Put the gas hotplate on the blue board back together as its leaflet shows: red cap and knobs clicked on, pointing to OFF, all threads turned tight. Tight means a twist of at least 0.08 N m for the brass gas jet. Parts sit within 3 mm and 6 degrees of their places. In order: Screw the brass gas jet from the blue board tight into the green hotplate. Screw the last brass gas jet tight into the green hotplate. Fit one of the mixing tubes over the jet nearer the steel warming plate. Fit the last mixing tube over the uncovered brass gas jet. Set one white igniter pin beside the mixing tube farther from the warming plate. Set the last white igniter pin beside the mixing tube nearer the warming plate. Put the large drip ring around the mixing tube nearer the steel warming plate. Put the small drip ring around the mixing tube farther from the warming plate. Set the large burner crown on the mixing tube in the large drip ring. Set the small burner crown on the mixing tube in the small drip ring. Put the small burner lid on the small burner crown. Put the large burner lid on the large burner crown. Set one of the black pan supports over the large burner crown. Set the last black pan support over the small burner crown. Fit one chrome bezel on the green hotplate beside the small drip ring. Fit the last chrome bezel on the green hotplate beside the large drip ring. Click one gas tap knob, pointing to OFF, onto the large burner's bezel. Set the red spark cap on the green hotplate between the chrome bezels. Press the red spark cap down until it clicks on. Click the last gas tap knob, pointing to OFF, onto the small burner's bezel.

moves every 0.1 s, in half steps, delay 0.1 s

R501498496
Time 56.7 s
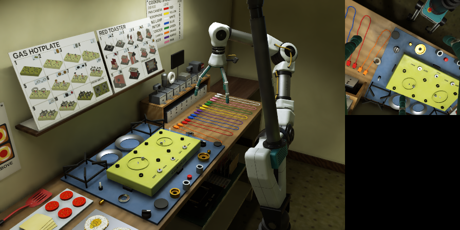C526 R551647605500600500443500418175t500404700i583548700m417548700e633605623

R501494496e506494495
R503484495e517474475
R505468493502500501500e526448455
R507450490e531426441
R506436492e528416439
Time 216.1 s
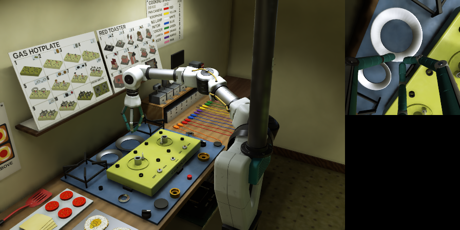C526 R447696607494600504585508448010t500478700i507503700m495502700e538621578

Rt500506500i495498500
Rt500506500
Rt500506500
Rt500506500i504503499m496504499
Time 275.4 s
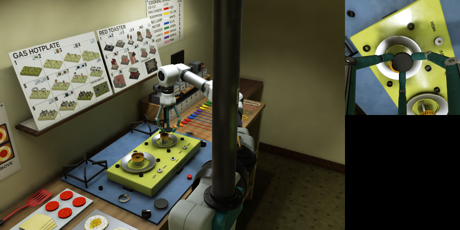C526 R491693600500600500505500400039t500473699i523513699m478512699e555629535

Re478488500
R495500497
Re488486499
hold
hold
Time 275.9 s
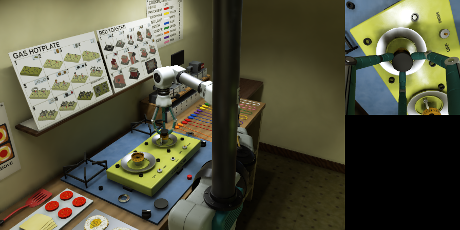C526 R487694599499600500505500400039t500473699i523513699m478512699e551629535

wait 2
R504496498
Re490484500
hold
Ri491496498
hold
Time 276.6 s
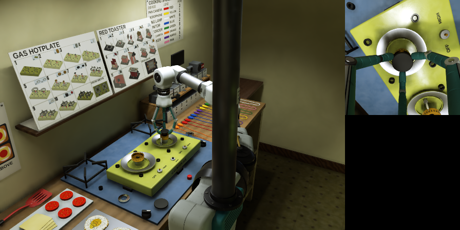C526 R488694599499600500505500400039t500473699i523513699m478512699e552629535

hold
R499504494502500497500
R498512496503500495500
R498518496
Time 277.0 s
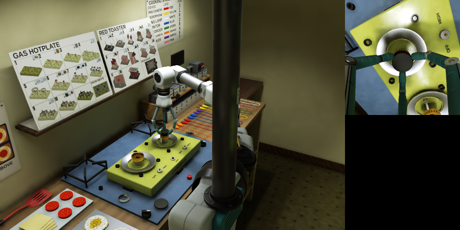C526 R488695599500600501505501400039t500473699i523513699m478513699e551629535

R498520496
R501514496
hold
hold
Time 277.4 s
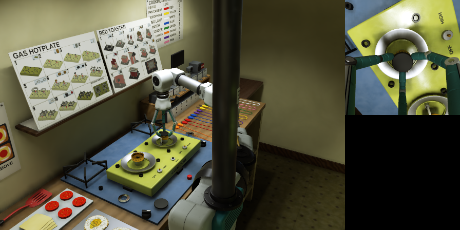C526 R487698599502600501505501400039t500473699i523513699m478512699e551630535

hold
hold
hold
R499498497
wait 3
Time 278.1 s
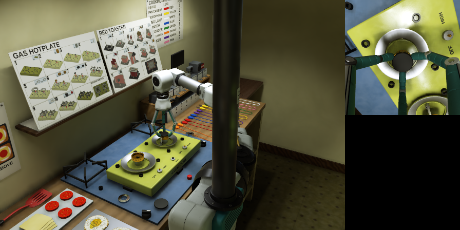C526 R487698600502600501505501400039t500474699i523513699m478513699e551630536

Rt500503500i496497499m504498499
Rt500499500i499500500m500500501
Ri501501500m499500500
Rt500498500i501501500m499501500
Rt500498500i502501500m498501499
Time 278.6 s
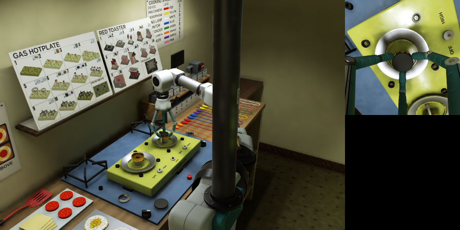C526 R487698600502600501505501400042t500472699i524514700m477513700e551630536

Rt500497500i502501500m498501500
Ri503501500m497502500
Rt500498500m496502500
Ri502501500
Rt500499500m498501500
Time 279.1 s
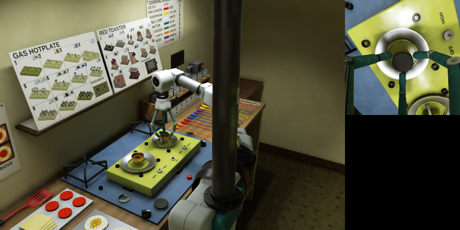C526 R487698600502600501505501400049t500469699i528516700m474515699e551630536

hold
hold
R500476486t500494500i505503500m495503500
R500456471t500490500i508505500m492505500
R499452434
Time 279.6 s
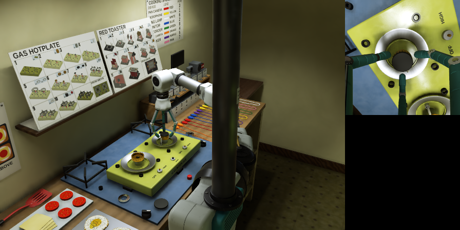C526 R487696599501600501505501400063t500462699i533519700m468519699e552630535

R500464398
R499480371
R500490359
R498496355497500501500
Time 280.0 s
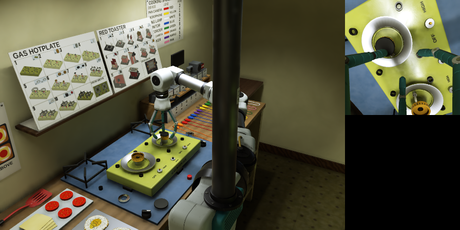C526 R487692582501600502505502400071t500458699i536521700m464521699e562630534

R499498354
R499498354
R499496354497500501500
R499496354
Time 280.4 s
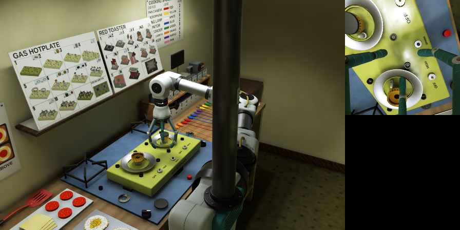C526 R487692560501600502505502400071t500458699i536521700m464521699e570632532

R499498354
R499498354497500501500
R499498354
R499498354
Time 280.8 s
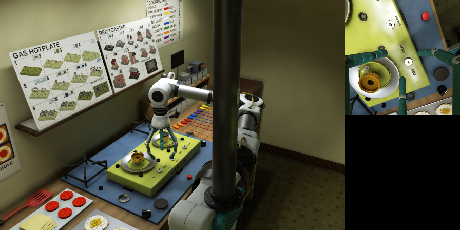C526 R487692541501600502505502400071t500458699i536521700m464521699e573632531

R498498355497500501500
R500504356e495494504
R499514358e487494505
R499538368497500501500e485496507
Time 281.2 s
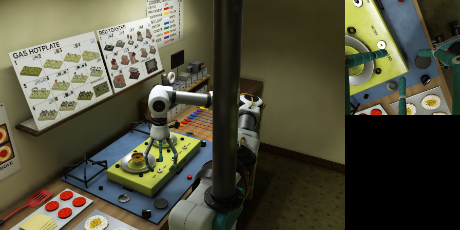C526 R486693516500600501505501400071t500458699i536521700m464521699e572632532

R500564384
R500590412
R500602440
R502592465
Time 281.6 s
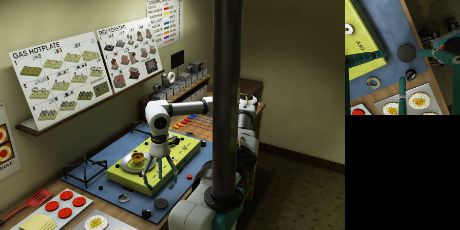C526 R486703502500600501505501400071t500458699i536521700m464521699e569632533

R503572482
R501542491
hold
hold
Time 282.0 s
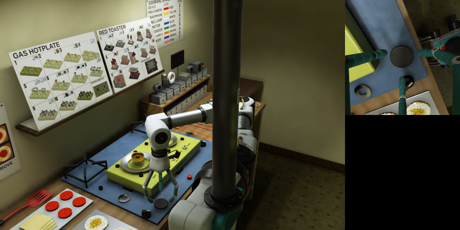C526 R486714499500600500505500400071t500458699i536521700m464521699e567635533

hold
hold
R500516500
R499532502
R499544502
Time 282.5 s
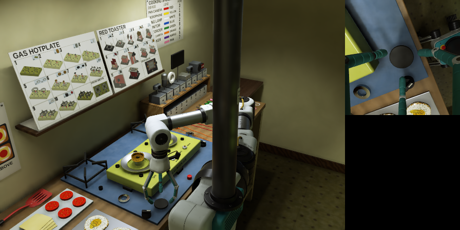C526 R486715499500600500505500400071t500458699i536521700m464521699e567636533

R500542500
R499528497
hold
hold
